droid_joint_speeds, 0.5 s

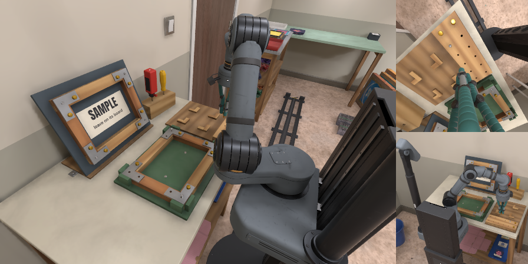R joints -32 99 28 87 -22 76 -4, 348 -278 90, 0 0 -100, -99 -11 0, 11. Torso joints 700. Base. Camera 124 487 582, 32 -72 -62, -89 -46 7

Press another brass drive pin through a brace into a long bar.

[-0.45, -0.15, -0.04, 0.06, 0.01, -0.03, 0.61, 1.00, -0.002, 0.000, 0.000, 0.000]
